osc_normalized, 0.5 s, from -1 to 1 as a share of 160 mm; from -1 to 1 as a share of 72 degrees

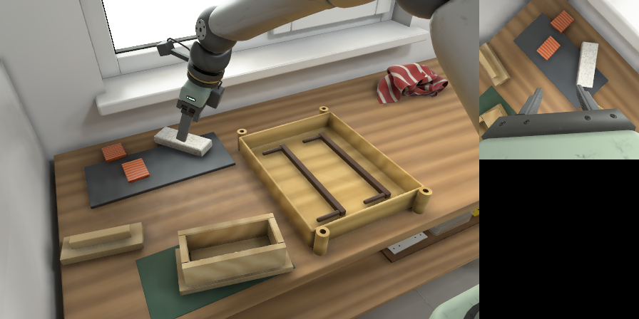R 315 -600 960, 28 -22 -93, -63 -78 0, 67. Base. Camera 469 43 1384, -30 -72 -63, -91 41 -3

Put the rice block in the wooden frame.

[-0.049, -0.600, -0.208, -0.002, -0.011, -0.146, -0.21, 0.000, 0.000, 0.000]
